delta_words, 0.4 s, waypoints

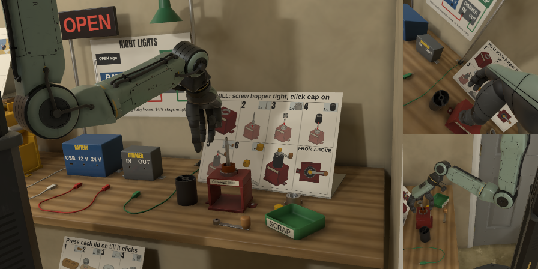R -24 311 1125, -1 100 1, 26 0 96, 69, tips 20 12 149, 31 100 150, 8 100 150, -14 48 79. Camera 494, -2 25 97, 100 8 0

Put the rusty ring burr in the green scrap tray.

R right 61 up 29 near 20 tipnear 1 cw 7 close 1t500500500i500500500m500500500r500500499
